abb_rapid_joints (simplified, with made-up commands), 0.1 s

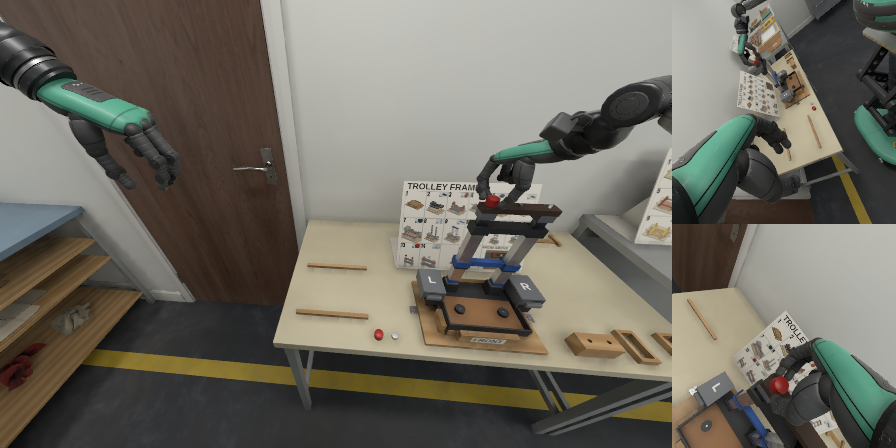R joints 92 66 -73 97 87 -69 7, 546 -288 1123, -1 0 -100, 91 41 -1, 26, tips 14 27 124, 23 66 125, 6 68 125, -9 40 64, -21 39 57. L joints 71 69 -31 93 117 -106 -47, 407 334 1212, 0 0 -100, -17 99 0, 38, tips 15 -20 125, 24 -73 125, 7 -74 126, -10 -40 66, -21 -39 60. Torso joints 306. Base. Head 5 35. Camera 116 7 1374, 78 7 -62, 9 -100 -1
T_ROB_R: MoveAbsJ [92.2,66.4,-73.3,96.7,87.3,-69.2,6.8], v10, fine, tool0;
T_ROB_R: g_MoveTo 25.6;
T_ROB_R: Set_thumb [14.5,26.6,123.8];
T_ROB_R: Set_index [23.3,66.2,124.6];
T_ROB_R: Set_middle [6.2,68.3,125.1];
T_ROB_R: Set_ring [-9.4,40.2,63.5];
T_ROB_R: Set_little [-21.3,39.3,57.3];
T_ROB_L: MoveAbsJ [71.5,69.2,-30.8,93.0,116.6,-106.3,-47.0], v10, fine, tool0;
T_ROB_L: g_MoveTo 38.3;
T_ROB_L: Set_thumb [15.4,-20.1,124.6];
T_ROB_L: Set_index [23.7,-73.3,125.4];
T_ROB_L: Set_middle [6.7,-73.6,125.6];
T_ROB_L: Set_ring [-10.0,-40.0,65.7];
T_ROB_L: Set_little [-21.0,-39.3,59.7];
Set_torso [305.5];
Set_base [0.0,0.0,0.0];
Set_head [5.1,34.6];

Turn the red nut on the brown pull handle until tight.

T_ROB_R: MoveAbsJ [89.5,60.9,-69.1,82.5,106.1,-76.0,-33.1], v600, fine, tool0;
T_ROB_R: g_MoveTo 27.5;
T_ROB_R: Set_thumb [14.6,26.1,123.8];
T_ROB_R: Set_index [23.3,68.1,125.1];
T_ROB_R: Set_middle [6.2,68.6,125.2];
T_ROB_R: Set_ring [-9.9,40.2,65.5];
T_ROB_R: Set_little [-21.2,39.3,58.3];
T_ROB_L: MoveAbsJ [71.4,69.2,-30.8,93.0,116.5,-106.2,-47.1], v10, fine, tool0;
T_ROB_L: Set_thumb [15.5,-19.5,124.6];
T_ROB_L: Set_ring [-10.1,-40.3,65.0];
T_ROB_L: Set_little [-20.8,-39.3,59.8];
